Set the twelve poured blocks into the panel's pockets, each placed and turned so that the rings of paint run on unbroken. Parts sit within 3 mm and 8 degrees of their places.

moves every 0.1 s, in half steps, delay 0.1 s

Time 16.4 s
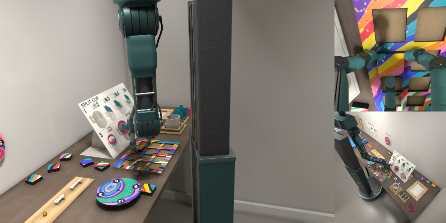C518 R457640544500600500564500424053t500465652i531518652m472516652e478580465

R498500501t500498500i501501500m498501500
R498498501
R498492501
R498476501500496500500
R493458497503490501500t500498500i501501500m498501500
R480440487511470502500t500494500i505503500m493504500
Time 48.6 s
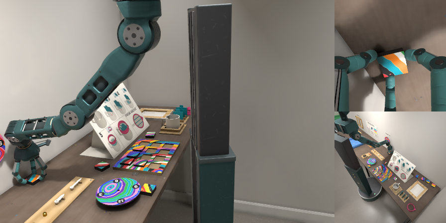C518 R352642491500600500534500406054t500466653i531518653m469518653e421567462

Rt500512495i483490493m517490493
hold
hold
R500486500m515491494
R503474501501502502500
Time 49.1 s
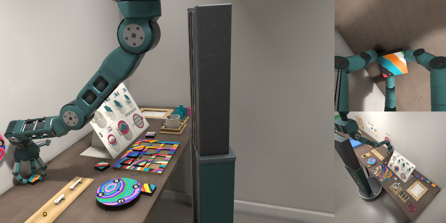C518 R352641491500600500534500406052t500466652i530517652m471517653e421567462

R509470503502502511500
R520472508505504518500
R535454520507510522500
R547432529507516522500
R562422533508528523500
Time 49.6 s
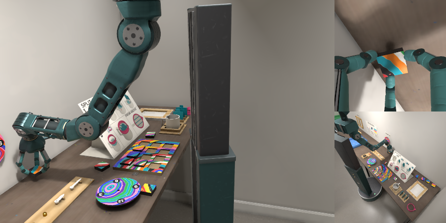C518 R357631494487599504528508404052t500466652i530517652m471517652e432576461

R575428534508540526500
R583450532498558530500
R584474526489572534500
R576492525483578535500
R565500522479578538500
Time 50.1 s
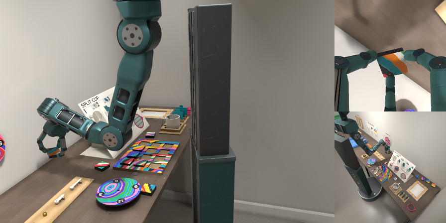C518 R377618502465592515477507403052t500466652i530517652m471517652e451586459

R555504522476576540500
R547506517474574541500
R540504514472572542500
R534500511469568544500i485490494m515490494
R528498510467568545500i485490494m515490494
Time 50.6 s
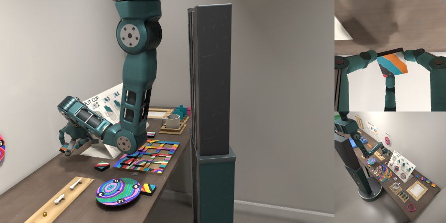C518 R390618508445580525426467442052t500466652i530517652m471517652e464590457

R527498509466568544500i485490494m515490494
R527496509465568542500i485490494m515490494
R527494509462568541500i485490494m515490494
R529496507460568538500i485490494m515490494
R532496508459568536500i485490494m515490494
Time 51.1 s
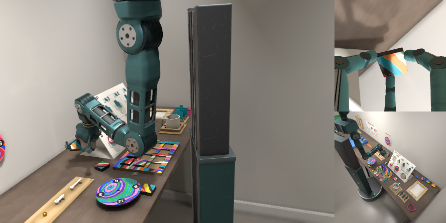C518 R397617510436566540431428508052t500465652i530517652m471517652e472591455

R534498509458570535500i485490494m515490494
R536500508458570530500i485489494m515490494
R535502506455570527500i485489494m515490494
R535504506453570526500i486489494m515490494
R538506504452570525500i486489494m514490494
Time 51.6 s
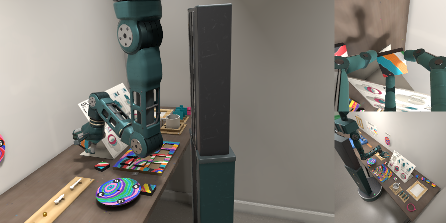C518 R406617512448568552479431569052t500465652i530517652m471517652e477591453

R540506503452570522500i486489494m514490494
R542504501450570518500i486489494m514490494
R543502500450570518500i486489494m514490494
R545500499450572518500i486489494m514490494
R548496500452572517500i486489494m514490494
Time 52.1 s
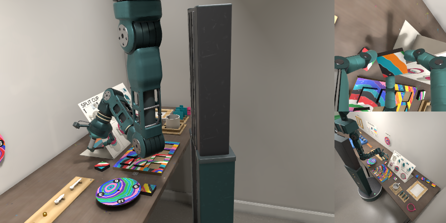C518 R418618513466583545543471586052t500465652i530517652m471517652e479591452

R555492504457574518500i486489494m514490494
R561488510463578520500i486489494m514490494
R569486514468580521500i486489494m514490494
R576484517475580521500i486489494m514489494
R584484519484582520500i486489494m514489494
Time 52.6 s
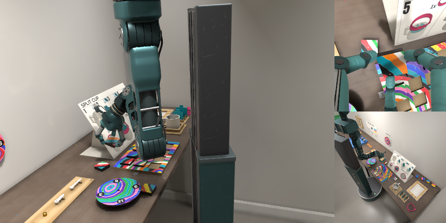C518 R435616515477592533591509539052t500465652i530517652m471517652e481591446

R589484519490582518500i486489494m514489494
R588486517497576517500i486488494m514489494
R581490514500568514500i486488494m514489494
R564494511501554509500i486488494m514489494
R545496506502538506500i486488494m514489494
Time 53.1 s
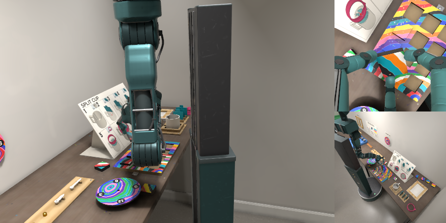C518 R457612519486591539592527472052t500465652i530517652m471517652e479589432

R524496504i486488494m514489494
R508500502502506499500i486488494m514489494
Ri486488494m514489494
Ri486488494m514489494
Ri486488494m514489494
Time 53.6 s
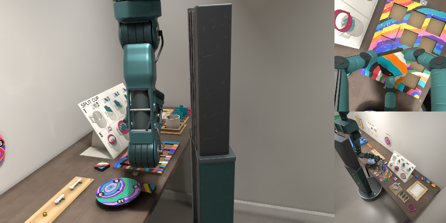C518 R462612520489590541587529461052t500465652i530517652m471517652e477588428

Ri487488494m514489494 B499500506
Ri487488494m514489494 B498500517
Ri487488494m514489494 B496500530
Ri487488494m514489494 B495500542
Ri487488495m514489494 B493500552
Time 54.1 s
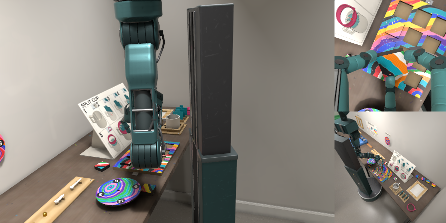C518 R458612518487590541590528466052t500466652i530517652m471517652e479588427

Ri487488495m513489494 B492500561
R499500498i487488495m513489494 B491499568
Ri487488495m513489495 B490499574
Ri487488495m513489495 B490499576
Ri487488495m513489495 B490499578
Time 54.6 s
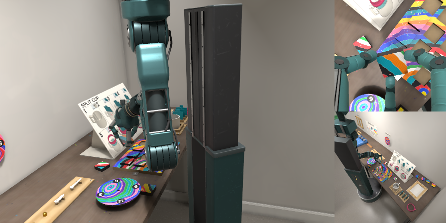C518 R448612507477590536595528489052t500466652i530517652m471517652e490588424

Ri487487495m513489495 B490499579
Rt500513496i487487495m513489495 B490499577
Ri487487495m513489495 B490499572
Ri487487495m513489495 B491499566
Ri487487495m513489495 B492499558
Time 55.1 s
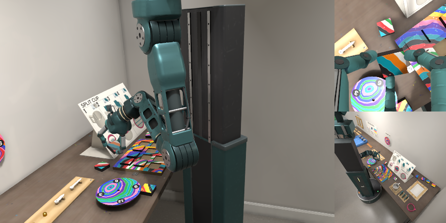C518 R440612490467590528594528518052t500466652i530517652m471517652e506588424

Ri487487495m513489495 B494500549
Ri487487495m513489495 B495500538
R500500500i487487495m513489495 B496500528
Ri487487495m513489495 B498500515
R501500502i487487495m513489495 B497500505
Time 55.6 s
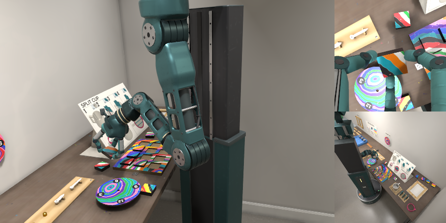C518 R438612482464590523591528530052t500466652i530517652m471517652e511588425

Ri487487495m513489495 B490500500
Ri487487495m513489495 B477500501
R503498505i487487495m513489495 B464500502
Ri487487495m513489495 B453500503
Ri487487495m513489495 B444500503
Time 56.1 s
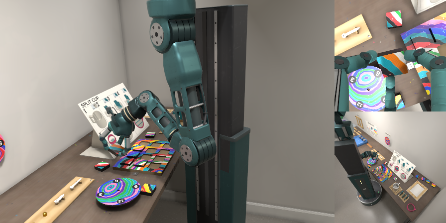C518 R445612489464591523591528531052t500466652i530517652m471517652e518588431

Ri487487495m513489495 B438500504
Ri487487495m513489495 B436500504
Ri487487495m513489495 B436500504
Ri487487495m513489495 B440500504
Ri487487495m512489495 B446500504
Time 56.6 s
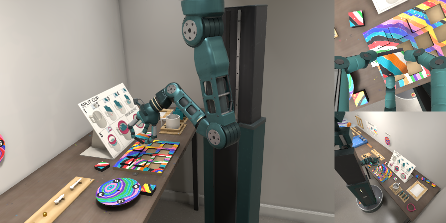C518 R469612513464590522590528532052t500466652i530517652m471517652e541588454

Ri487487495m512489495 B454500504
Ri487487495m512489495 B465500503
Ri487487495m512489495 B477500502
Ri487487495m512489495 B489500501
Ri487487495m512489495
